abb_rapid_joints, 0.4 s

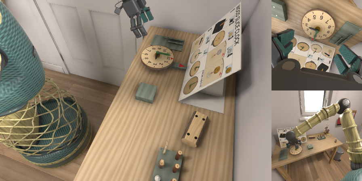R joints 147 20 40 113 105 62 101, 727 -119 195, 39 -28 -88, 53 85 -3, 112. Torso joints 472. Base. Camera 497 -782 687, 15 57 -81, 96 -28 -3
MoveAbsJ [147.4,20.2,39.6,112.5,105.5,62.5,101.2], vmax, fine, tool0;
g_MoveTo 112.0;
Set_torso [471.6];
Set_base [0.0,0.0,0.0];

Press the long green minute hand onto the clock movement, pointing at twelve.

Stop;
